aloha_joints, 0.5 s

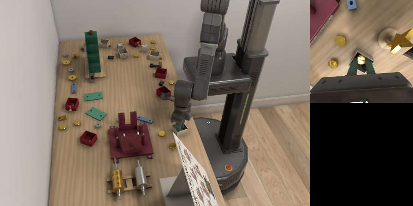R joints -63 48 104 1 28 101, 303 341 27, -1 0 -100, -63 -78 0, 23. Torso joints 487. Base. Camera 628 1318 1097, -15 -73 -67, -98 19 2
[-1.103, 0.839, 1.810, 0.013, 0.491, 1.769, 0.20, 0.487, 0.000, 0.000, 0.000]

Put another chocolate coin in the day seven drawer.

[-1.102, 0.801, 1.816, 0.013, 0.523, 1.768, 0.20, 0.488, 0.000, 0.000, 0.000]
